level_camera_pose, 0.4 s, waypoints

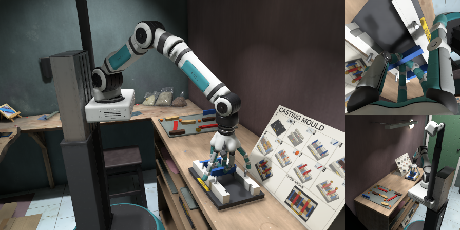R 175 505 837, -1 100 7, -35 -7 93, 9, tips 0 -13 147, 95 -31 143, 7 10 145, -7 10 145, -89 -29 145. Base. Camera 584, -1 33 94, 100 3 0
R544626459499600507465493593009t500500500i500500500m500500500r500500500l500500500 B500500500

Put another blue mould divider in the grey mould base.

R543627461503600497465504594000t500516490i505499497m503492497r498489496
